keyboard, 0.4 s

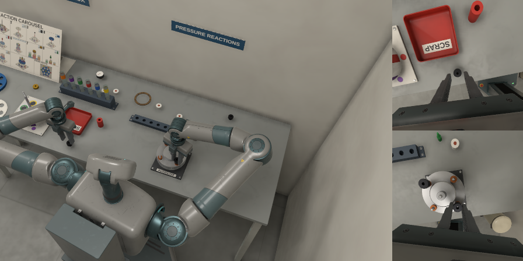R 7 1507 855, 0 100 -1, 81 0 -59, 27. L -532 1568 984, 0 100 0, 92 0 -39, 40. Base. Camera 1623, 5 83 56, 100 -6 0

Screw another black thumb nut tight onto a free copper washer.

R> e49 x16
